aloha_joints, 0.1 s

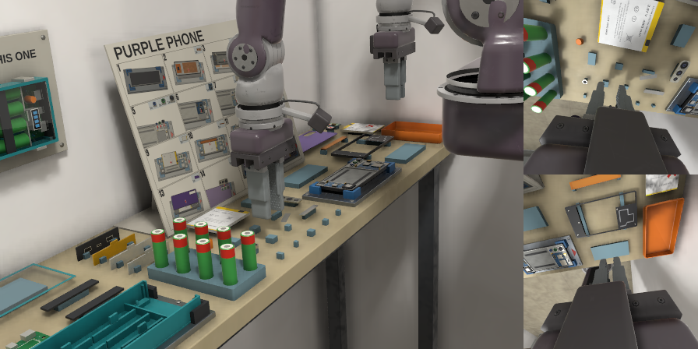R joints 12 16 28 113 0 24 -12, 370 -256 127, -1 0 -100, 0 -100 0, 12. L joints 5 27 33 109 4 11 -8, 374 212 52, 0 -1 -100, 0 -100 1, 25. Torso joints 778. Base. Camera -137 954 394, 54 -78 -31, -83 -55 -7
[0.083, 0.463, 0.571, 1.907, 0.064, 0.196, -0.142, 0.27, 0.216, 0.272, 0.493, 1.967, 0.004, 0.415, -0.216, 0.13, 0.778, 0.000, 0.000, 0.000]

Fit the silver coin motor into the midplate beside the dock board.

[0.184, 0.495, 0.570, 1.878, 0.013, 0.193, -0.192, 0.27, 0.216, 0.272, 0.492, 1.967, 0.002, 0.416, -0.214, 0.13, 0.778, 0.000, 0.000, 0.000]
